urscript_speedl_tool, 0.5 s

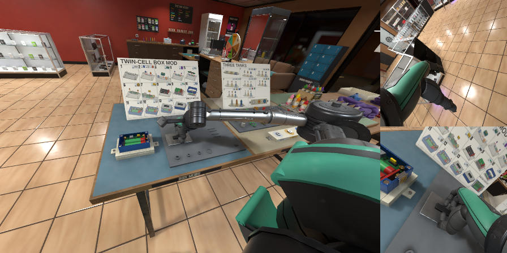R -13 378 423, -2 100 5, -34 -5 94, 9, tips 17 30 105, 18 64 107, 6 44 74, -10 40 66, -22 40 59. L -541 93 -6, 0 100 0, 95 0 -31, 96, tips 15 12 123, 21 -106 124, 4 -106 125, -13 -107 122, -28 -104 102. Base. Head -40 30. Camera 391, 6 59 81, 100 -9 0

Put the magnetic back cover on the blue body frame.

speedl(in_tool([0.001, 0.000, 0.001, 0.00, 0.00, 0.00]), a=5) # right
rq_move(255) # right
set_thumb([0.001, 0.018, -0.005]) # right
set_index([0.003, -0.015, -0.006]) # right
set_middle([0.000, -0.001, -0.009]) # right
set_ring([0.000, 0.000, -0.008]) # right
set_little([0.002, 0.002, -0.008]) # right
speedl(in_tool([0.000, 0.000, 0.000, 0.00, 0.00, 0.00]), a=5) # left
rq_move(0) # left
set_thumb([0.000, 0.000, 0.000]) # left
set_index([0.000, 0.000, 0.000]) # left
set_middle([0.000, 0.000, 0.000]) # left
set_ring([0.000, 0.000, 0.000]) # left
set_little([0.000, 0.000, 0.000]) # left
set_base([0.000, 0.000, 0.000])
set_head([0.00, 0.00])
